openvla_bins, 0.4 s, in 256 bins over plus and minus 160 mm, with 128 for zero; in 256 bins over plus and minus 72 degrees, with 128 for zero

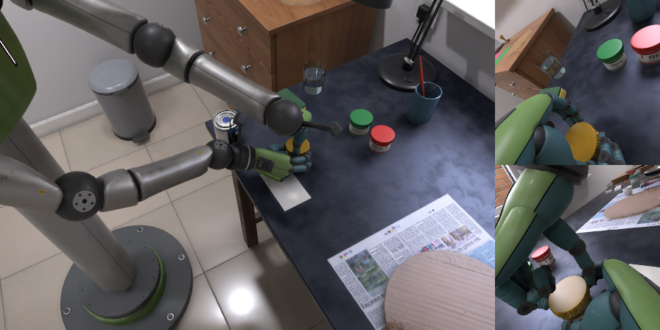R 133 -33 1012, 65 -24 72, 72 50 -48, 43, tips 14 15 124, 23 72 125, 6 74 125, -10 43 56, -21 42 51. L 134 -55 987, 7 60 80, -31 77 -56, 56, tips 15 -7 124, 24 -78 126, 7 -79 126, -10 -41 66, -22 -39 59. Camera 823, -7 -60 -80

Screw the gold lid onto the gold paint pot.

128 128 128 128 128 128 76 128 128 128 128 128 128 128 128 128 128 128 128 128 128 128 128 128 128 128 128 128 96 131 100 122 127 143 126 128 143 124 128 128 125 128 127 125
